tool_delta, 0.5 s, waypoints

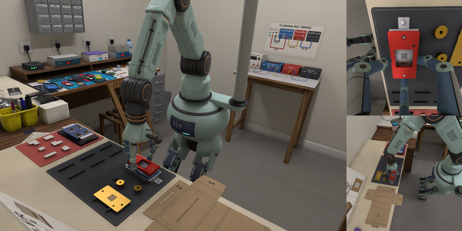R -93 474 664, 2 100 -1, -92 1 -39, 57, tips 0 -38 146, 33 18 146, -29 16 146. Base. Camera 514, 2 41 91, 100 -6 0

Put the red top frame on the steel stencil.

R500500505500500500485t500512497i490489496m505496499 B500500500
